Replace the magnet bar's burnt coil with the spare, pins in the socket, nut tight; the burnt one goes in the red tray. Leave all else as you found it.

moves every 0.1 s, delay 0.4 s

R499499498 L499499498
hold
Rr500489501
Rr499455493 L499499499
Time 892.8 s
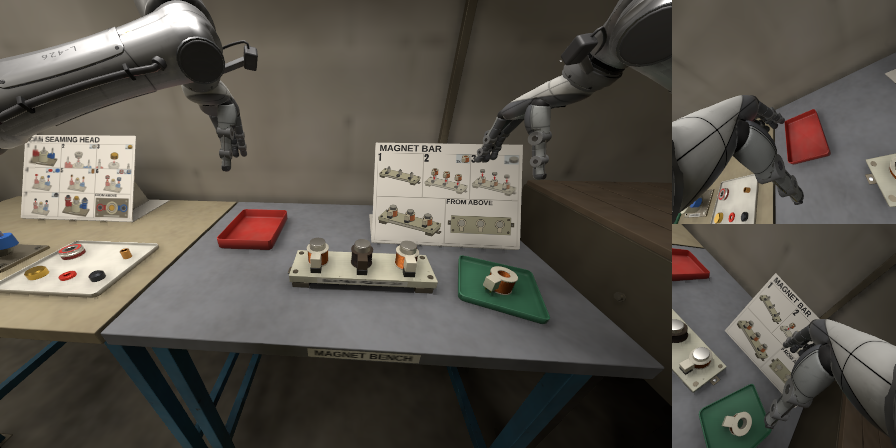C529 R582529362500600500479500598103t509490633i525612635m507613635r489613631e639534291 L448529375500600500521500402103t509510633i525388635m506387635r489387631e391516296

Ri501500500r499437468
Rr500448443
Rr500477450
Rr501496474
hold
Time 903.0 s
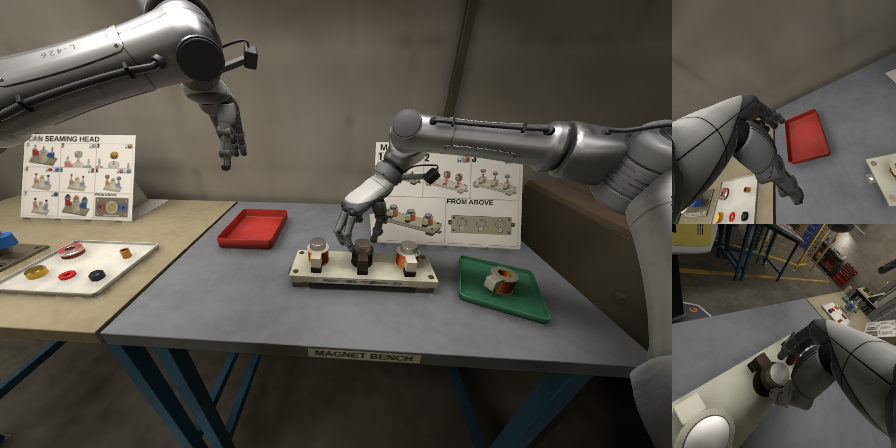C529 R515574364501600500402501483046t513519634i526581635m507581635r489545568e610518318 L448529374500600500521500402103t509510633i525388635m506387635r489387631e391515296

R500499498501547500500
R499499499502549500500
R499499499502552499500e476488512
R499499499501554499500
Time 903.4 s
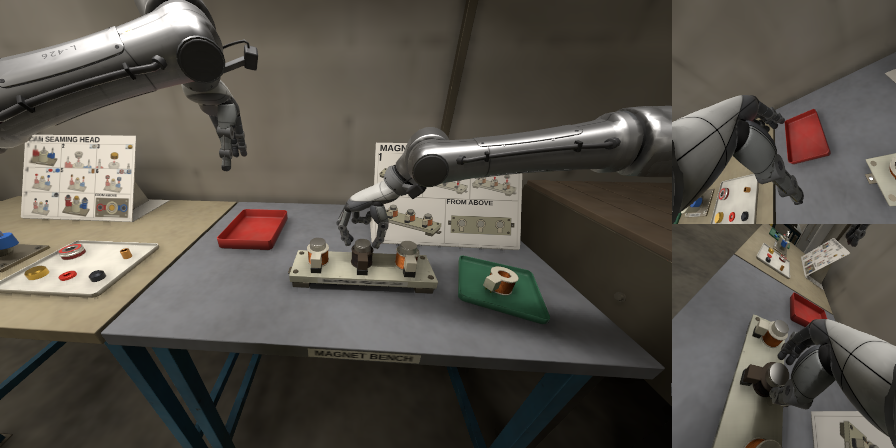C529 R515574364500600499414501551046t513519634i526582635m507582636r489544571e614509310 L448529375500600500521500402103t509510633i525388635m506387635r489387631e391516296

R499498499501555499500e455479518
R500499499501555499500
R500499499501555498500e442478517
R500499499501556498500
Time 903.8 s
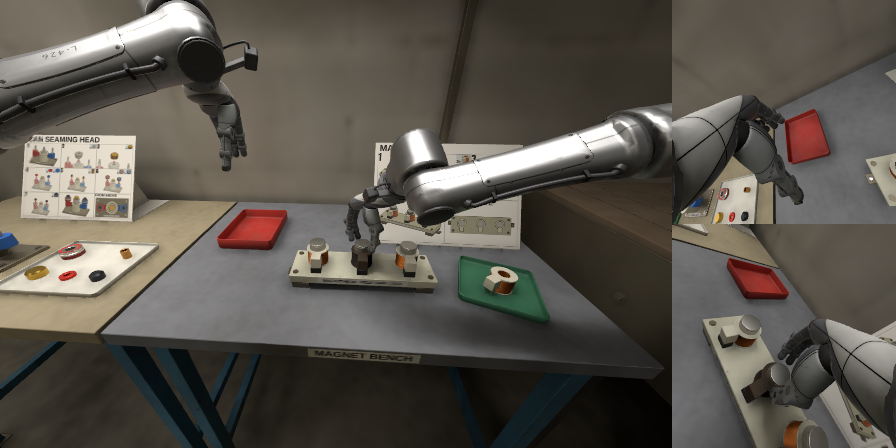C529 R515574364500600499468501595046t513519634i526582635m507582636r489544571e606504313 L448529375500600500521500402103t509510633i525388635m506387635r489387631e391515296

R500498499501556497500e437480510
R500498499500553497500e441484506
R500497498500549497500
R500497498501538498500
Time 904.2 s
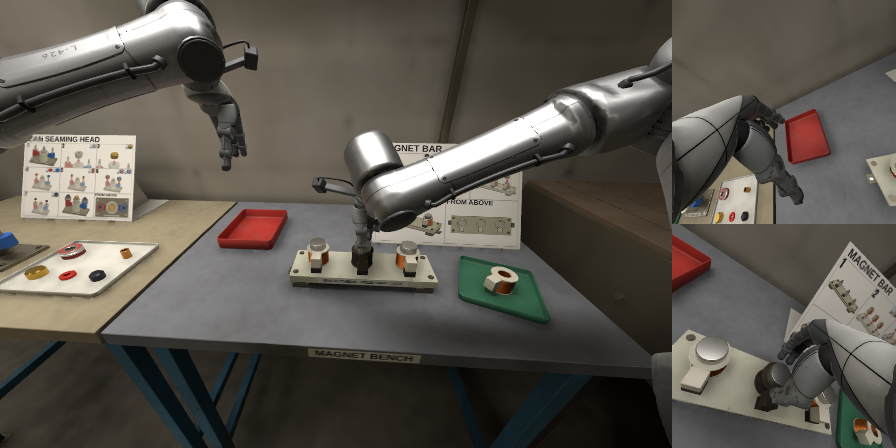C529 R516575364498600499543502590046t513519634i526582635m507582636r489544571e586496319 L448529375500600500521500402103t509510633i525388635m506387635r489387631e391515296

R501498499501520498500
hold
R501499499500501499500
hold
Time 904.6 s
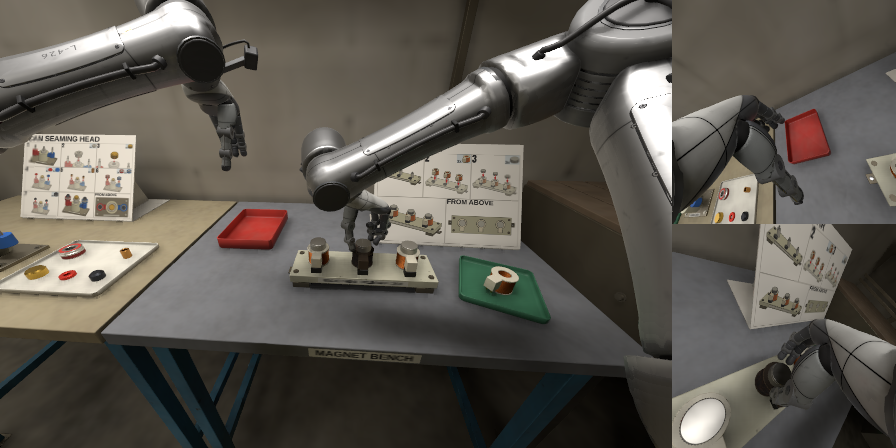C529 R516574364499600499592501539046t513519634i526582635m507582636r489544571e568491321 L448529375500600500521500402103t509510633i525388635m506387635r489387631e391515296

hold
R500500499t500503501i500497500m500496500
R501501499t501504501i500495500m500494500
Rt501505500i500495500m500494500
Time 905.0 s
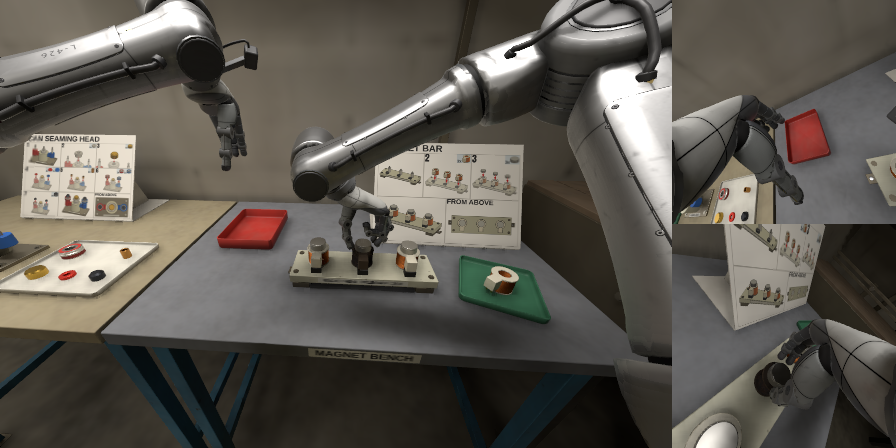C529 R516574364500600500596500529046t513519634i526582635m507582636r489544571e566491321 L448529375500600500521500402103t509510633i525388635m506387635r489387631e391515296

R501500499t501505500i500495500m500494500
R500500499t501505500i500495500m500494500
R500501499t500499500i500495500m500494500
Rt500499500i500495500m500499499
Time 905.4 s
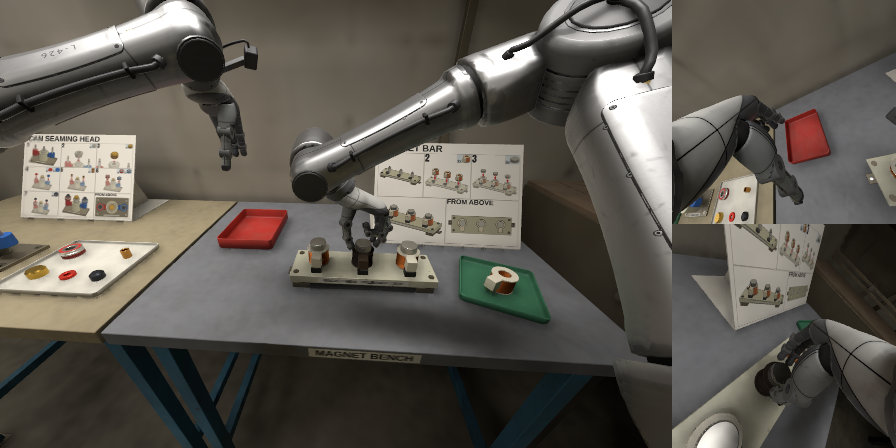C529 R516575364500600500596500529039t514522635i526578635m507577636r489544571e566492321 L448529375500600500521500402103t509510633i525388635m506387635r489387631e391515296

R500500499500499500500t501511498i499496499m500494498
R500500499500496500500t502522495i499493498m500491496r500500497
R499500499500491500500t503529491i498489496m499487495
R500500499500482500500t502520495i499492498m499490497r500500497
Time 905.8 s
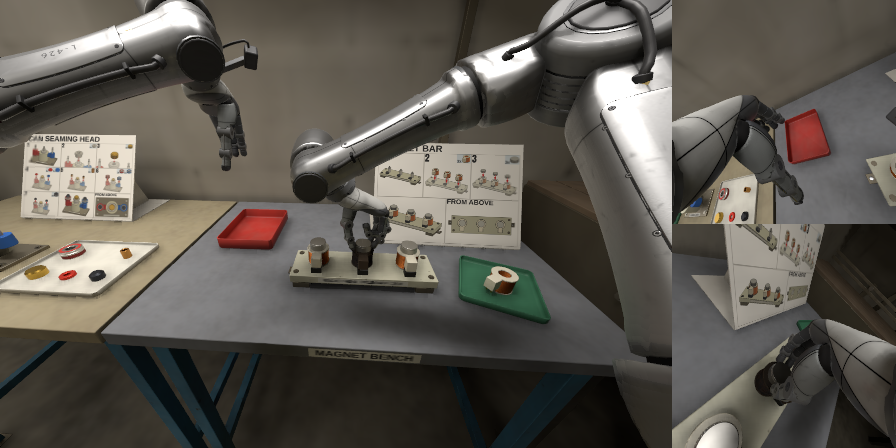C529 R516575364500600500596500529033t514524635i526573636m507573636r489544571e566492321 L448529375500600500521500402103t509510633i525388635m506387635r489387631e391515296

R500499500500472500500t501518496r500500497
R501499500500460501500t501518496r500500497e533503495
R500500500500451501500t502521494i499491497m500489496r500500497
R500499500500446501500t502525493i498490497m500489496r500501497
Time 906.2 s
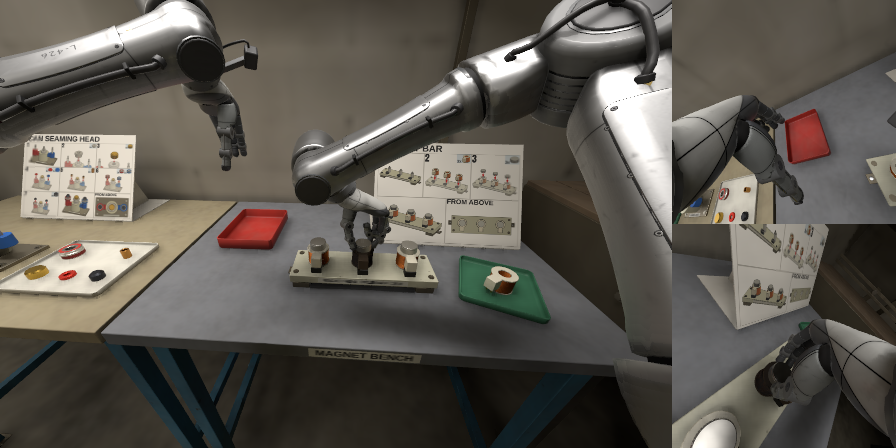C529 R516575364501600500593500537029t515527634i526572635m506573635r489544568e568492321 L448529375500600500521500402103t509510633i525388635m506387635r489387631e391515296

R500499500500444501500t502527492i498489497m500488495r500501497e557520490
R500499500500444501500t502527492r500501497
R500499500500444501500t502527492r500501498e554524485
R500500500500444502500t502527492
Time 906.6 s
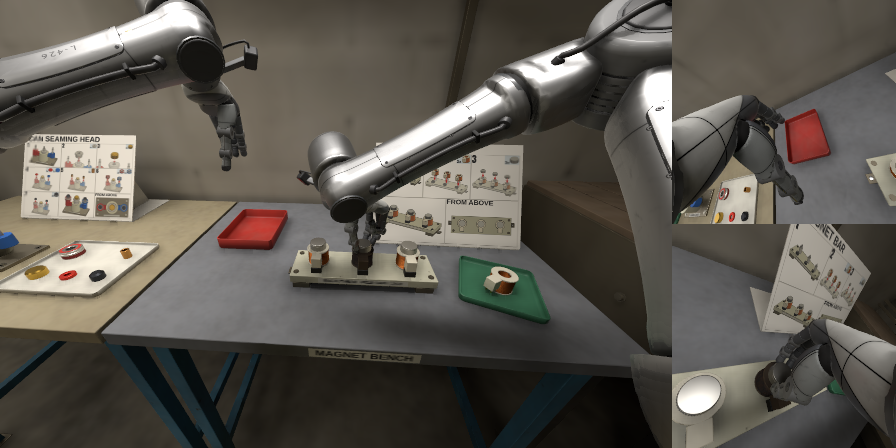C529 R516575364501600500556500583030t515526634i526572635m506572636r489544565e585495318 L448529375500600500521500402103t509510633i525388635m506387635r489387631e391516296

R500499500500445502500t502527492i499490497r500502499e537519485
R500499500500449502500t502527492
R499499501500453502500t502527492
R499499501500456501500t502527492
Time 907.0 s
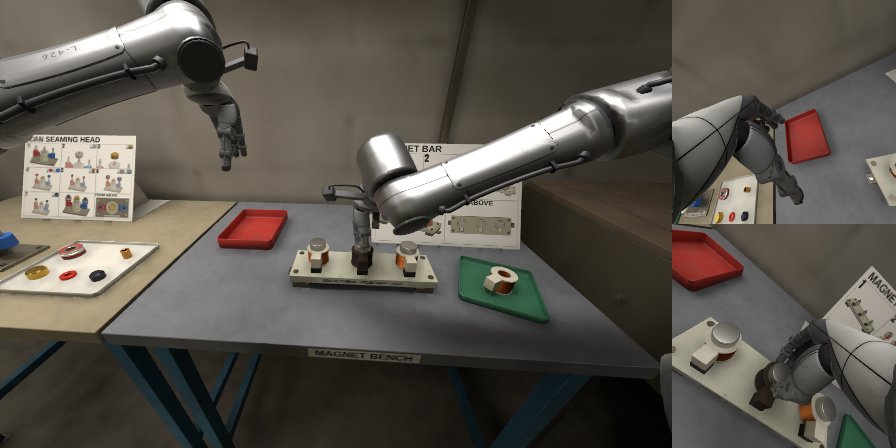C529 R515575364502600499480501598029t514526634i525571635m506572635r489545561e606503313 L448529375500600500521500402103t509510633i525388635m506387635r489387631e391516296

R499499501500457501500t501527492e502519511
R499499501499457501500t501527492e500531520
R499499501499452501500t501527491
R498499500499447501500t501527492
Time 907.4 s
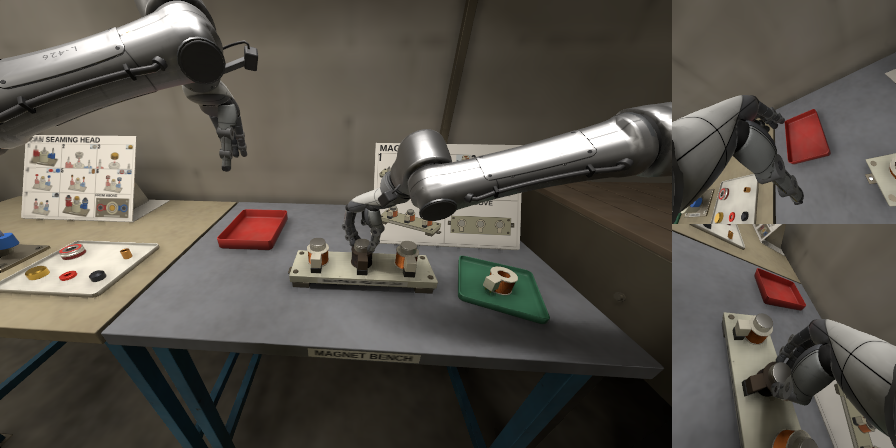C529 R515575364501600500421501561029t514526634i526571635m506572635r489547560e613507309 L448529375500600500521500402103t509510633i525388635m506387635r489387631e391516296

R498499500499444501500t501526492i498489497
R498499500498444500500t501526492e461522536
R498499499498444500500t501526492
R498499499499444500500t501526492e450515532
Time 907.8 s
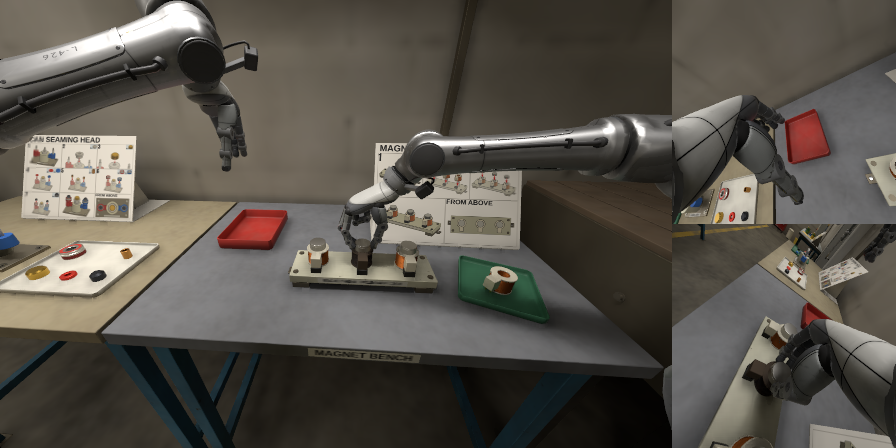C529 R515575364501600501400501500029t515526634i526572635m506572635r489547560e611519318 L448529375500600500521500402103t509510633i525388635m506387635r489387631e391516296

R498499499499444500500t501526492e448510527
R498499498499445499500t501525492e448504522
R498499498499453499500t500525492
R498499498500464498500t500525492m501488496
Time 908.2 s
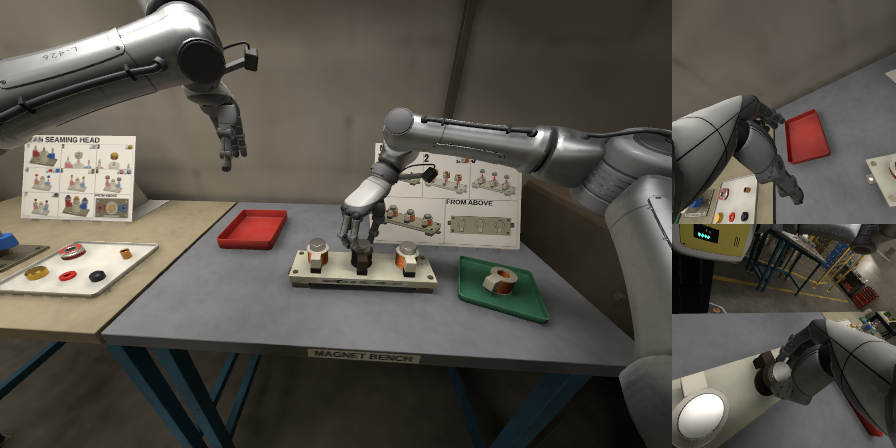C529 R516575363499600501429500429029t515527634i526572635m506572635r489547560e596527330 L448530375500600500521500402103t509510633i525388635m506387635r489387631e391516296

R498499498500479499500t500525492
Rt500525493
Rt500526493
R498499498500500499500t500526492
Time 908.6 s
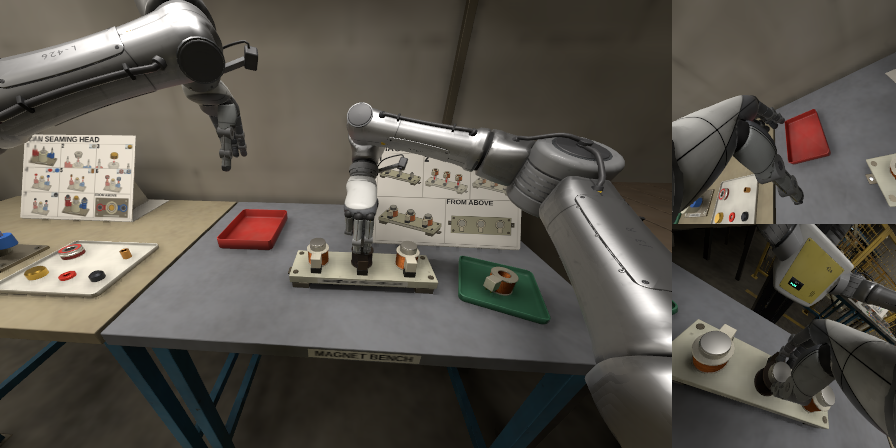C529 R516575363499600500492500400029t515527634i526572635m506573635r489547560e581528337 L448530374500600500521500402103t509510633i525388635m506387635r489387631e391515295

Rt500521494i498490497m499490496
R498499498500503500500t500508498i499496499m500496499
R498499498500506500500t500499500i500501500m501500500e500498499
R498499498500515500500m500501500
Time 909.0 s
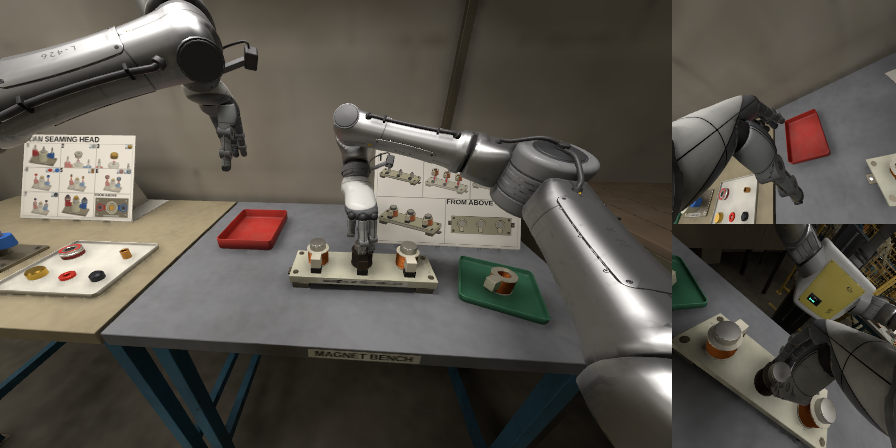C529 R516575363499600500505500400029t515527634i526572635m507573635r489547560e579529337 L448529374500600500521500402103t509510633i525388635m506387635r489387631e391515295

R498498498500525500500i500501500m500501500
R500499499500538500500t500500499i500501500e525496491
R501498499500548500500t500498500i500502500m500503500
R501497498500553501500t499495500i500506500m500506500r500499503e541490480
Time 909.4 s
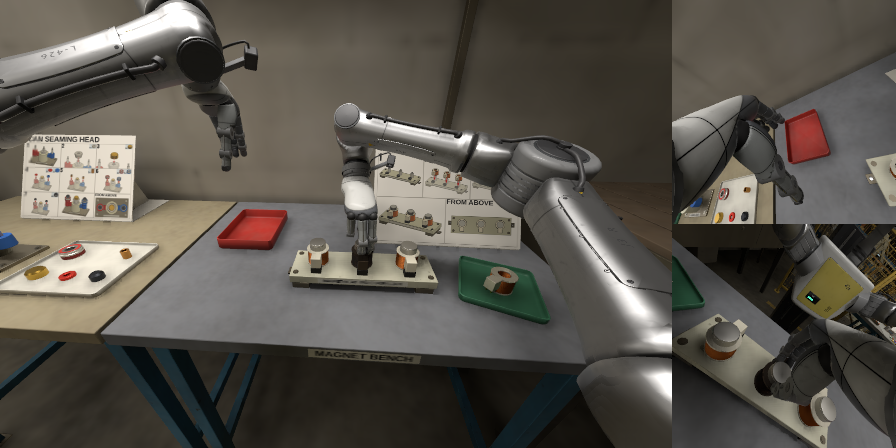C529 R516575363500600500499500400032t514525634i526574635m508574636r489547560e580528336 L448529374500600500521500402103t509510633i525388635m506387635r489387631e391515296

R500497498500555501500t499494500i499507500m500507500r500499505
R500497499500555501500t499497500r500499506e541486472
R500498500500555501500i500502500r500499506
R500498500501555501500t500501500r500498505e531478468
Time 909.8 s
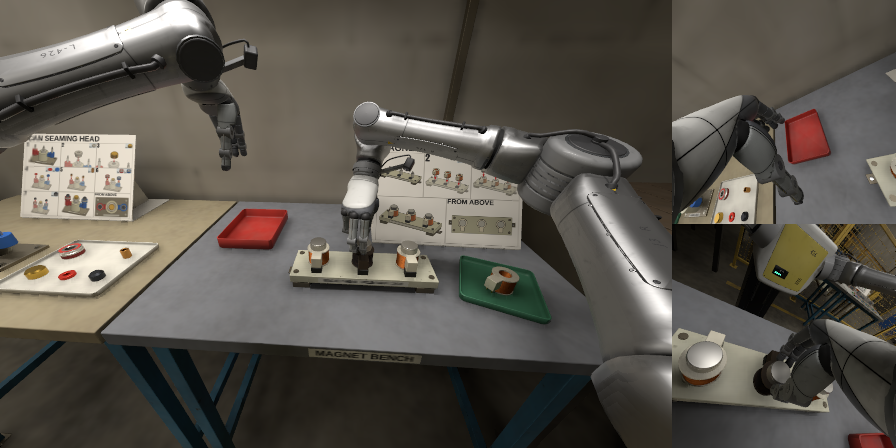C529 R516575363501600501445501416036t514523634i526576635m507576636r489547560e594524330 L448529374500600500521500402103t509510633i525388635m506387635r489387631e391515295

R500498499501555501500m499500500r500498504
R499498498501552501500e513470472
R499498498501548501500
R499498498502546501500
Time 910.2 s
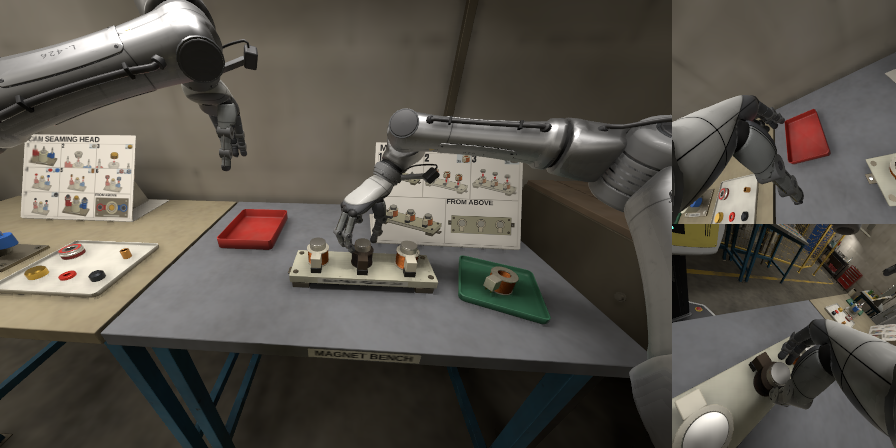C529 R515575364502600500402502479047t513519634i526582635m507582636r489545568e609517318 L448529375500600500521500402103t509510633i525388635m506387635r489387631e391515296

R499499498502545501500
R499499499501546501500e490491502
R499499499501550500500
R499499499501553500500
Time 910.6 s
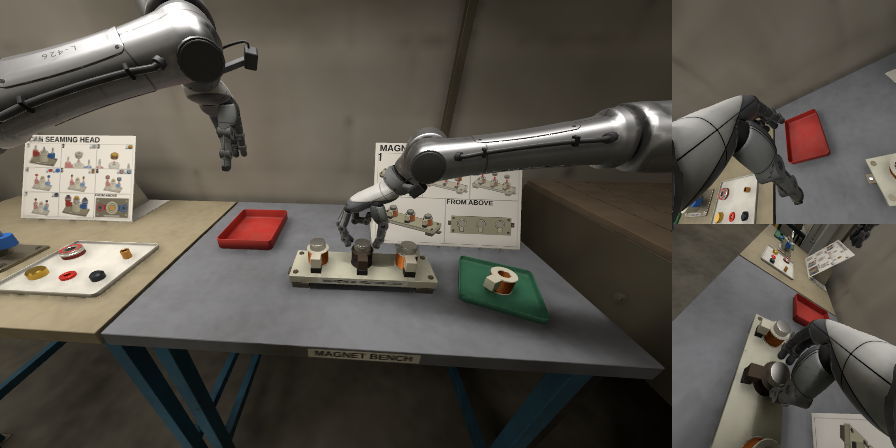C529 R516574364501600499413502548046t513520634i526582635m506582636r489543571e613507309 L448529375500600500521500402103t509510633i525388635m506387635r489387631e391516296

R499498500502555499500e458480517
R500499500501555499500
R500498499501556498500e441476516
R500499498500555498500
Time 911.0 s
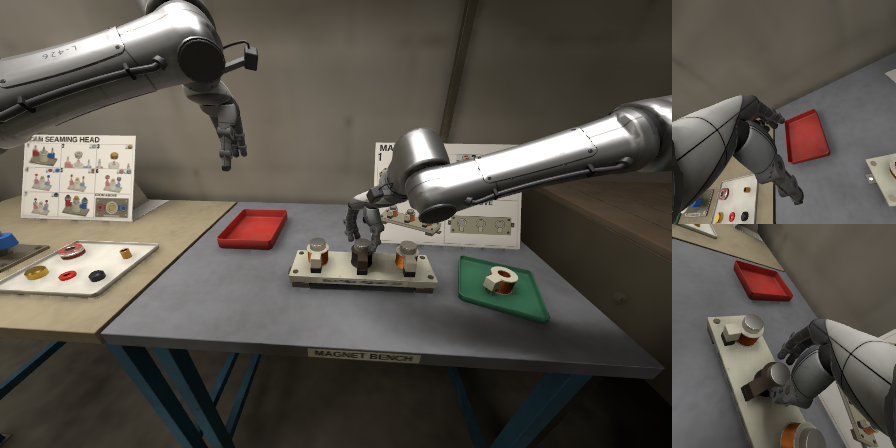C529 R516574364500600499463501593046t513520634i526582635m506582636r489543571e606502311 L448529375500600500521500402103t509510633i525388635m506387635r489387631e391515296

R500498498500555498500e438482511
R500498498500554498500e438483507
R499498498500551498500
R499498498500543498500
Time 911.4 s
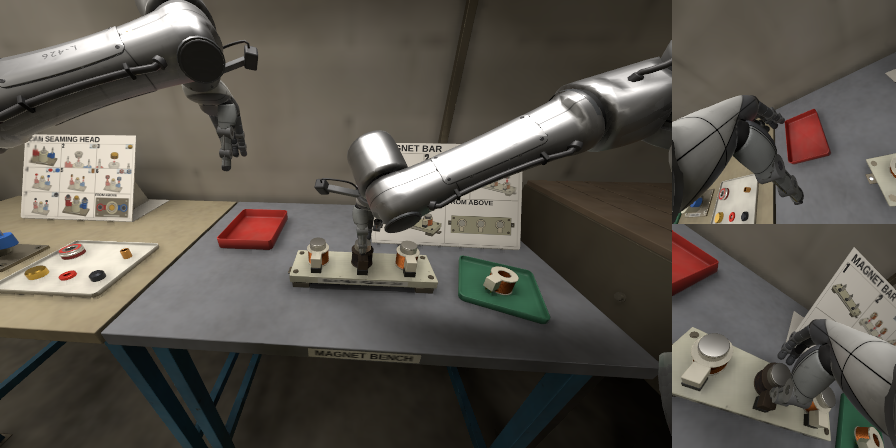C529 R516574364499600500538501592046t513520634i526582635m506582636r489543571e586494317 L448529375500600500521500402103t509510633i525388635m506387635r489387631e391515296

R500499498500526498500
R501499499
hold
hold
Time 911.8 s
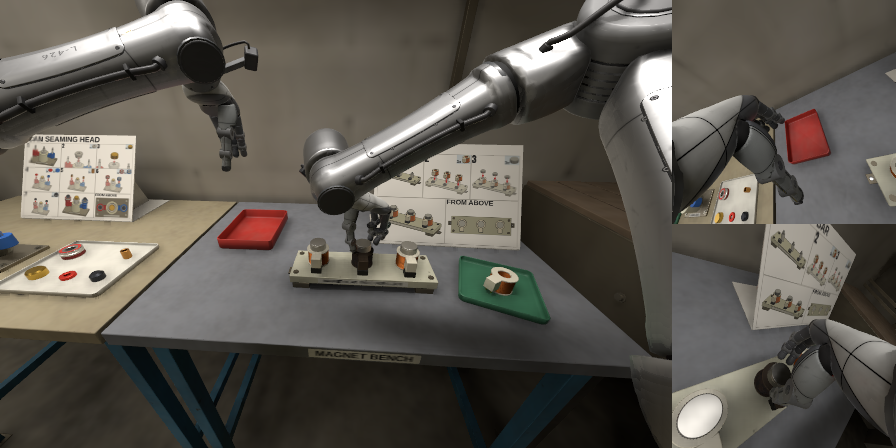C529 R516575364499600500590501543046t513520634i526582635m506582636r489543571e567489319 L448530375500600500521500402103t509510633i525388635m506387635r489387631e391516296

Rt500502500i500498500m500497500
R500500499t501505500i500495500m500495500
R500501499m500495500
Rt501504500i500495500m500495500
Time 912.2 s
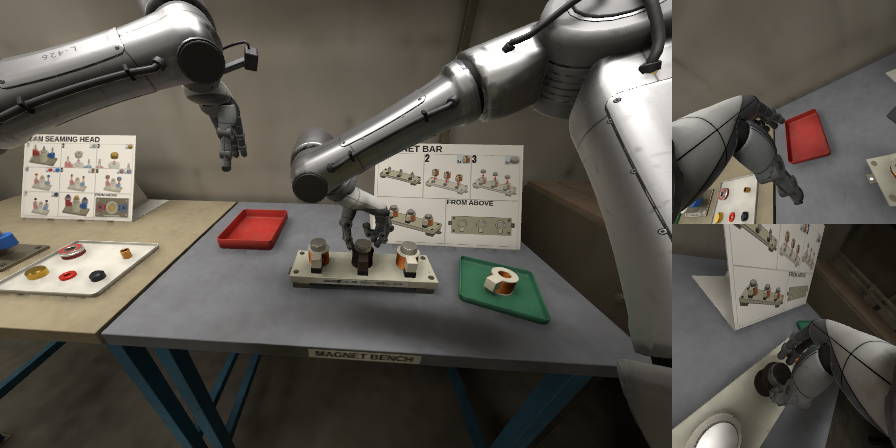C529 R516575364500600500596500529046t513520634i526582635m506582636r489543571e564489319 L448530374500600500521500402103t509510633i525388635m506387635r489387631e391516296

Rt501503500i500495500m500495500
R501500499t501503500i500495500m500494500
Rt500499500i500495500m500499500
R500500499t500504500i499498500m500497499
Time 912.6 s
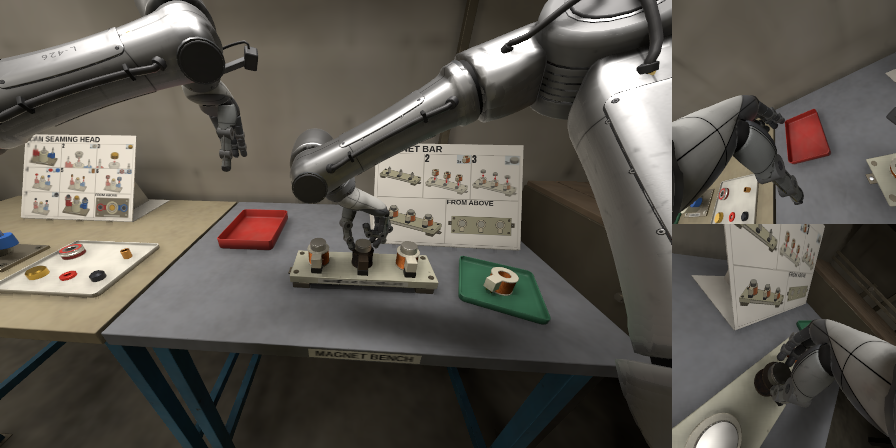C529 R516575364500600500596500529037t514524634i526577635m506577636r489543571e564490320 L448530375500600500521500402103t509510633i525388635m506387635r489387631e391516296

R500500499500496500500t501514497i499495498m500493497r500500498
R500500499500491500500t502524494i498491497m500489496r500500497
R500500499500482500500t501518496i499492498m500491497r500500497e511500497
R500500499500472501500t501518495i499491498m500490497r500500497
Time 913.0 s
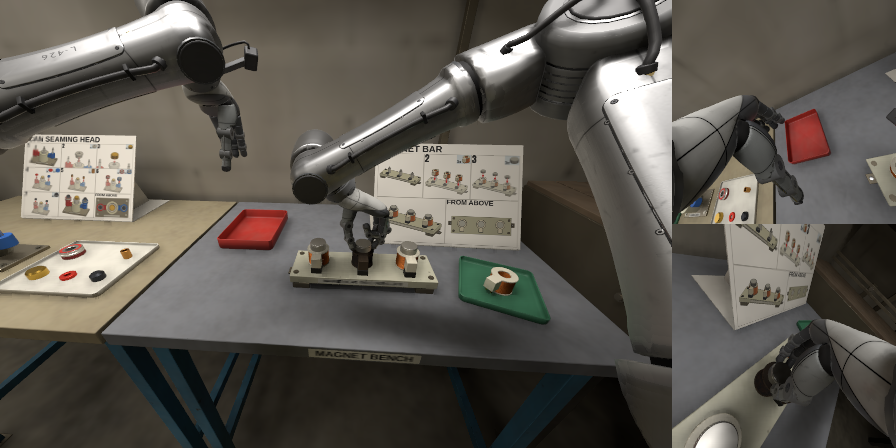C529 R516575364500600500596500529033t514524634i526573636m506574636r489543571e564490320 L448530375500600500521500402103t509510633i525388635m506387635r489387631e391516296

R501499500500460501500t501518495r500500497
R501499500500450501500t501521494i498490497m500489496r500500497e546508495
R500500500500446501500t502524493i498489497m500488496r500501497
R499500500500445501500t502527492i498489497r500501497
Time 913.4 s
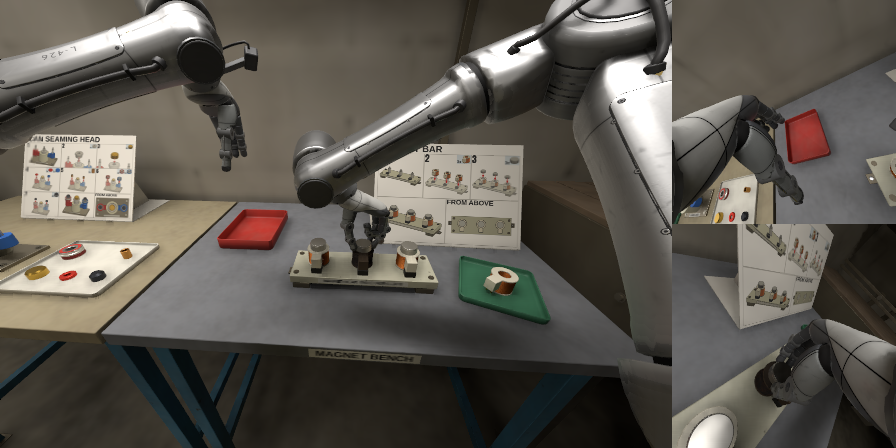C529 R516575364501600500589500546030t515526634i526573635m506573635r489543568e569489318 L448529375500600500521500402103t509510633i525388635m506387635r489387631e391515296

R500500500500444501500t502527492r500501497e558524489
R500500500500444501500t502526492i499489497
R499499500500444502500t502526492r500501498e547523485
R499500500500445502500t502526492
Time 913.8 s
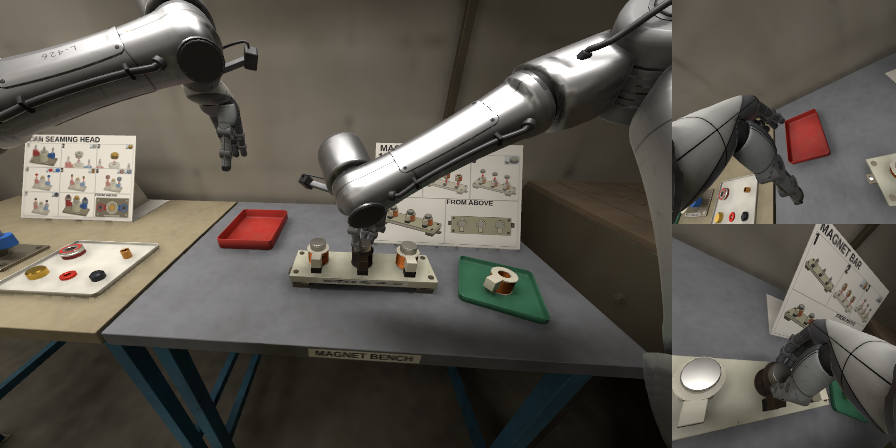C529 R516575364501600499539500592030t515526634i525572635m507572635r489544564e589494316 L448529375500600500521500402103t509510633i525388635m506387635r489387631e391516296

R499499500500449502500t502526492r500502499
R499499500500454502500t502526492
R499500500500457501500t502526492
R499500500500457501500t502526492e504524513
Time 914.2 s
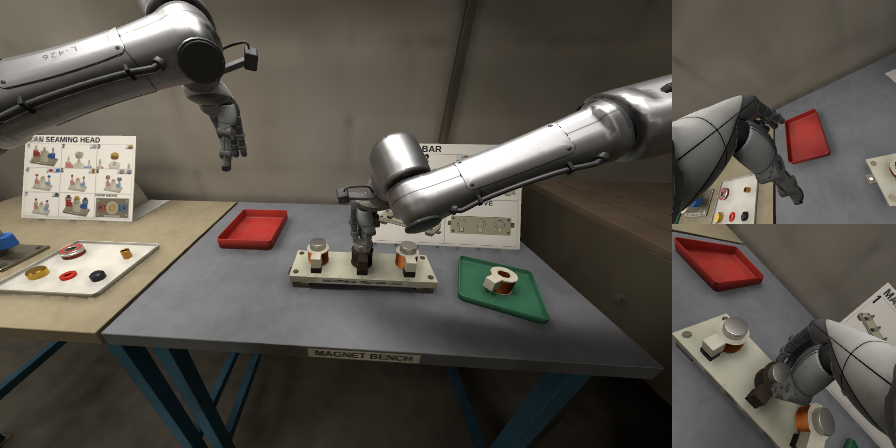C529 R515575364501600500461501592029t514526634i526571635m507572635r489545561e608502310 L448529375500600500521500402103t509510633i525388635m506387635r489387631e391516296

R499500500499456500500t502526492e502540524
R499500500498452501500t502527492
R499499499498447501500t502526492
R498499499498444501500t502526493
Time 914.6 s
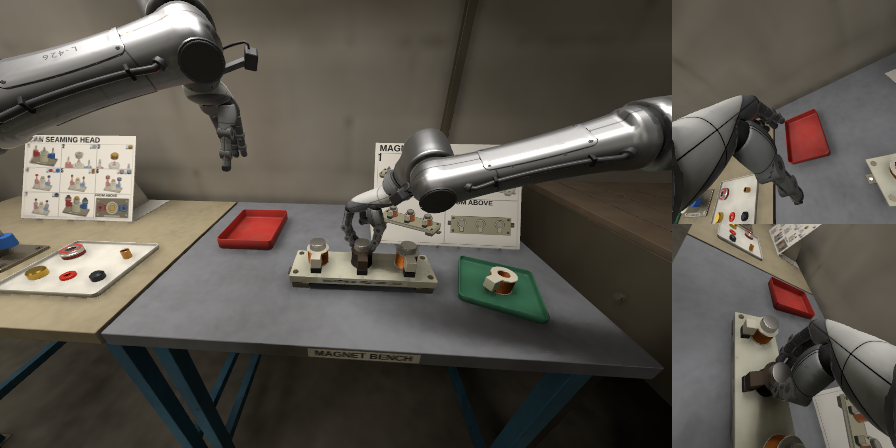C529 R515575364501600501413501549029t514526634i526571635m507572635r489547560e613508310 L448529375500600500521500402103t509510633i525388635m506387635r489387631e391516296

R498499499499443500500t502526492e461523537
R498499499499444500500t502526492
R498499498499444499500t502526492m499488495e450515532
R498499498499444499500t502526492e447511528
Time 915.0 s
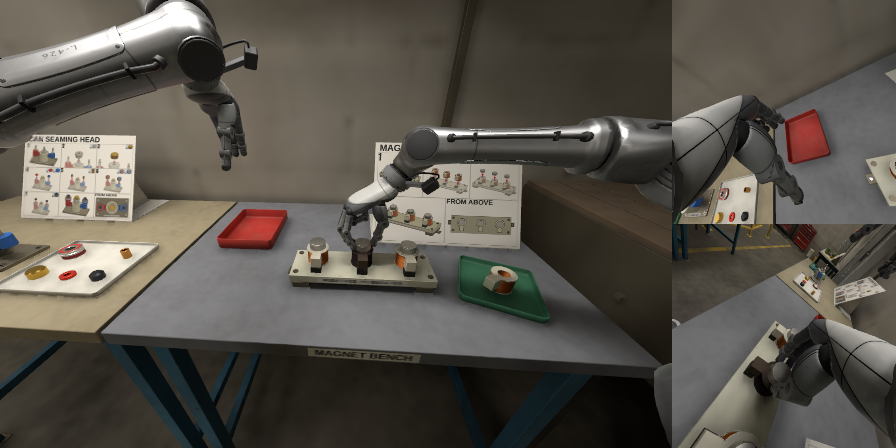C529 R516575364500600501402500481029t515526634i526572635m507572635r489547560e608521321 L448529375500600500521500402103t509510633i525388635m506387635r489387631e391515296

R498499498499445499500t502526492e448504522
R498499498499453499500t502526493
R498499498499464498500t502526493
R498499498500479498500t502526493
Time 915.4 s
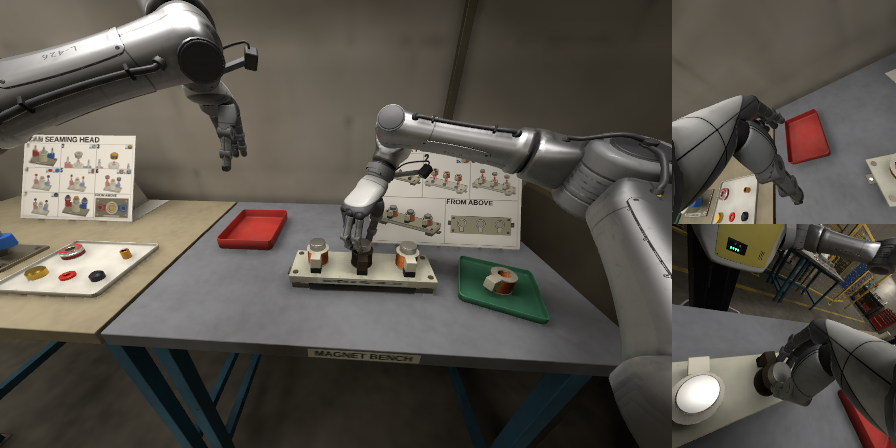C529 R516575363499600501445501417029t515526634i526572635m506572635r489547560e591527333 L448529375500600500521500402103t509510633i525388635m506387635r489387631e391515296

Rt502526492
Rt502526492m500488496
Rt502526492
Rt501521495i498491498m500490497
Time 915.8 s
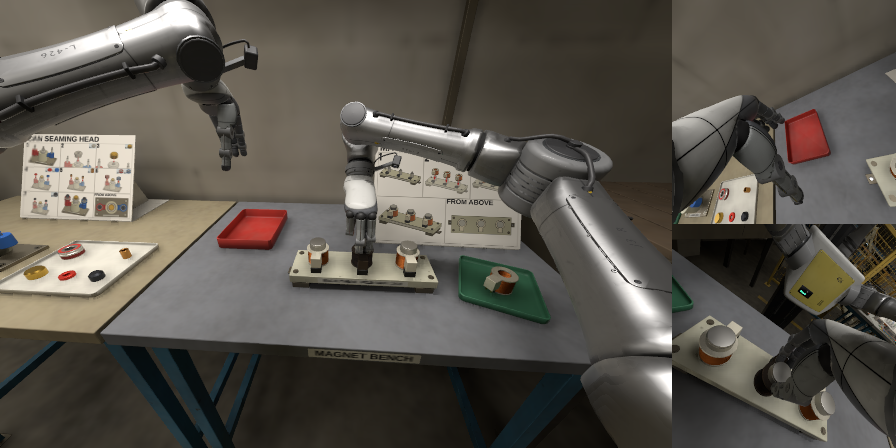C529 R516575363499600500501500400029t515526634i526572635m506572635r489547560e579529337 L448529374500600500521500402103t509510633i525388635m506387635r489387631e391515295

R498499498499502500500t500508498i499496499m500496498
R499499498499506500500t500499500i500500499m499500500
R499499498500515500500i500501500e506497498
R498499498500525500500m500501500
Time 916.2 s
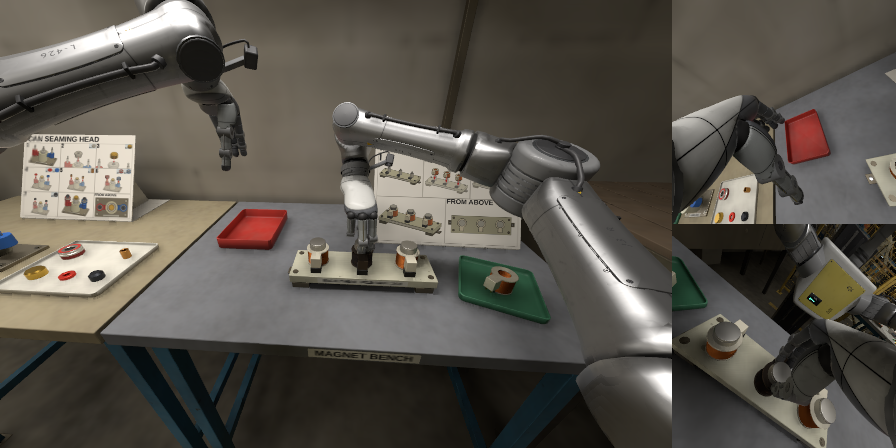C529 R516575363500600501504501400029t515526634i526572635m507572635r489547560e579528337 L448529374500600500521500402103t509510633i525388635m506387635r489387631e391515295

R499499499500538500500t500500499i500501500
R500499499500548500500t500498500i500502500m500503500e536494485
R501498499500554501500t499495500i500507500m500507500r500499503
R500497499500555501500t499494500i499508500m500507500r500499505e542487475
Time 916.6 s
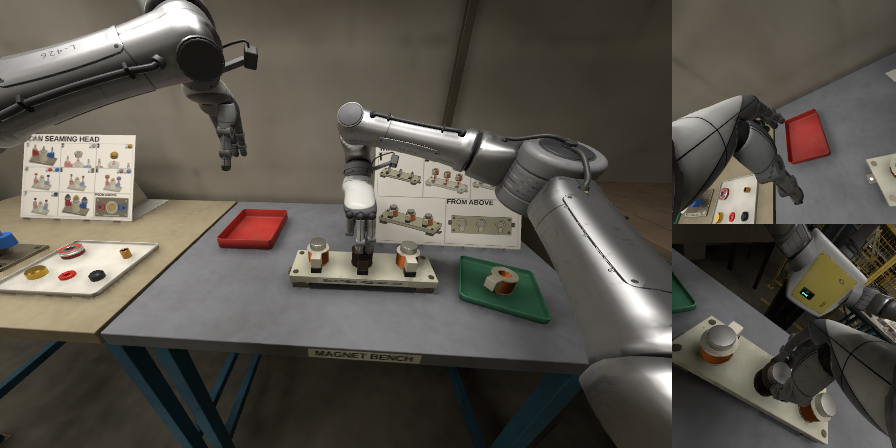C529 R516575363500600500485500401033t514524634i526574635m506573636r489547560e583527336 L448529374500600500521500402103t509510633i525388635m506387635r489387631e391515295

R500498499500555501500t500497500i499505500r500499506
R500497499500555501500r500499506e537482469
R500497499500556501500t500501500r500499505
R500498499501555501500t500501500r500498504
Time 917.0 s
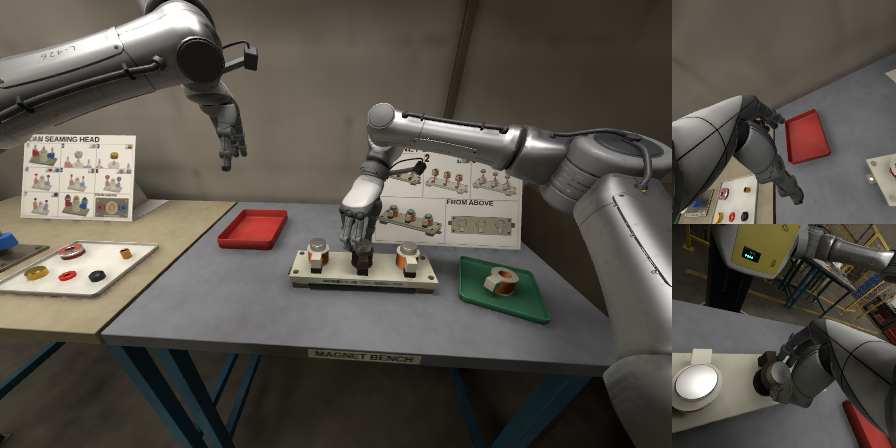C529 R515575363501600500424501435044t513519634i526580635m506580635r489546563e598523328 L448529374500600500521500402103t509510633i525388635m506387635r489387631e391515295

R500499499501552501500e514471472
R499499499501548501500
R499498498501546501500
R499499498502546501500
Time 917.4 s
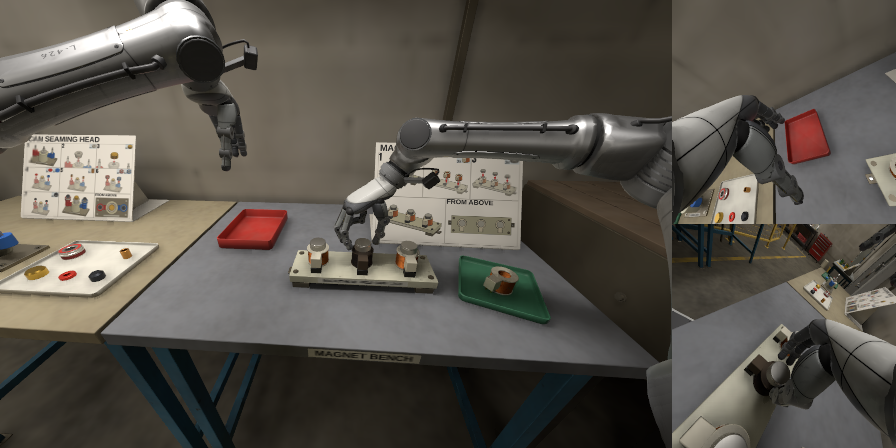C529 R516574364502600499400502498046t513519634i525582635m506581636r489545569e609517318 L448529375500600500521500402103t509510633i525388635m506387635r489387631e391515296

R499499498502547501500
R499499499501550500500e480489509
R499499500501553500500
R499499500501555499500e457480517
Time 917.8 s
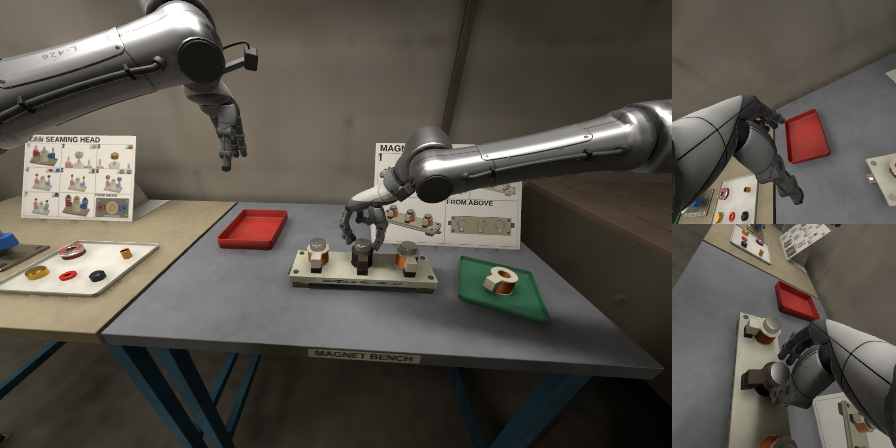C529 R516574364501600499426501568046t513519634i525582635m506581636r489543571e613506309 L448529375500600500521500402103t509510633i525388635m506387635r489387631e391516296

R499499499501556499500
R500498499501556499500e442477517
R500499499501556498500
R500498499500555498500e438482512
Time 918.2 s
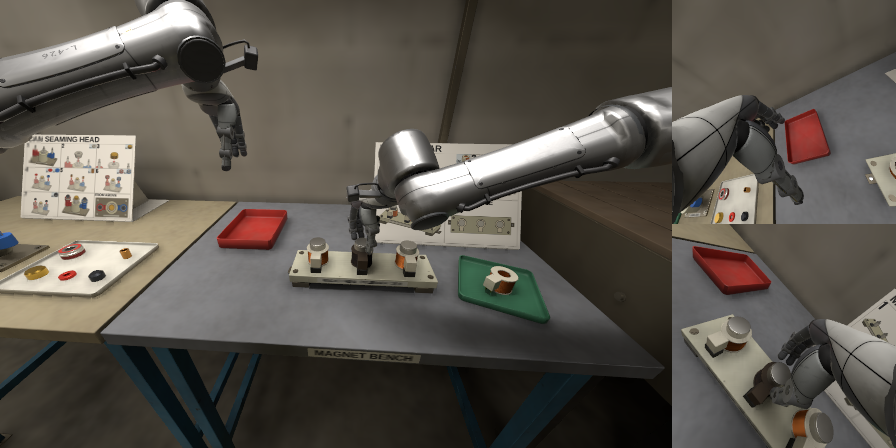C529 R516574364499600499490501599046t513519634i525582635m506581636r489543571e602501313 L448529375500600500521500402103t509510633i525388635m506387635r489387631e391515296

R500499498500554498500e439484506
R500498498500551498500
R500498498500543498500
R500498498500526498500
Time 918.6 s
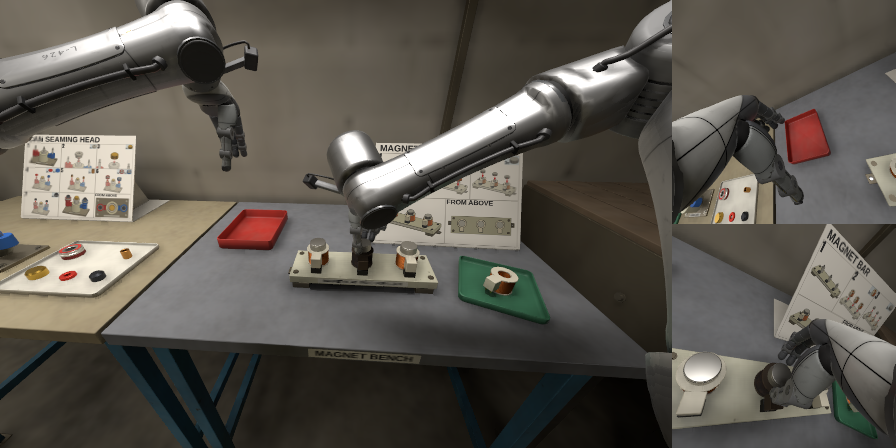C529 R516575364498600500563501578046t513519634i525582635m506581636r489543571e581493318 L448529375500600500521500402103t509510633i525388635m506387635r489387631e391516296

hold
R501499499500502499500
hold
Rt500502500i500498500m501498500
